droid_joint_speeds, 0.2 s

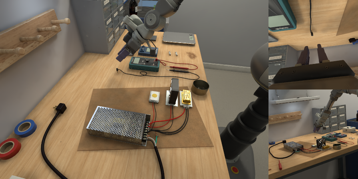R joints 50 68 9 75 23 -4 -33, 559 -512 999, 51 -43 -74, 64 77 0, 30. Torso joints 316. Camera 835 38 1360, -39 -61 -69, -84 55 -1

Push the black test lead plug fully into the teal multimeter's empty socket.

[0.00, 0.25, 0.02, -0.27, -0.03, 0.02, 0.00, 0.78, 0.000]
